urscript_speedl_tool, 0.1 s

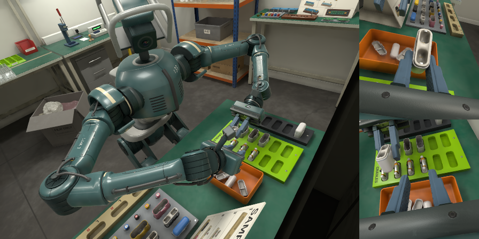R 98 494 417, 57 55 61, 74 -1 -67, 30. L 114 526 527, -64 32 -70, -73 2 68, 21. Base. Camera 643, -10 63 77, 99 15 0

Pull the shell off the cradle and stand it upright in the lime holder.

speedl(in_tool([0.091, -0.145, 0.057, -0.01, 0.52, 0.00]), a=5) # right
rq_move(185) # right
speedl(in_tool([0.000, 0.000, 0.000, 0.00, 0.00, 0.00]), a=5) # left
rq_move(254) # left
set_base([0.000, 0.000, 0.00])
